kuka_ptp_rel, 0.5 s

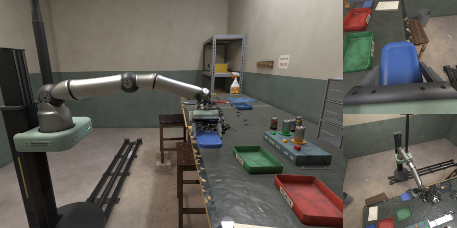R joints -2 76 0 31 131 -80 104, 771 -139 67, 0 -74 -67, -100 0 0, 97. Torso joints 457. Base. Camera 631 -910 366, -2 97 -25, 100 1 -1

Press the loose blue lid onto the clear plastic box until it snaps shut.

PTP_REL {A1 0.04, A2 -1.38, A3 0.17, A4 1.09, A5 -0.14, A6 -0.19, A7 -0.12}
GRIP(87.1)
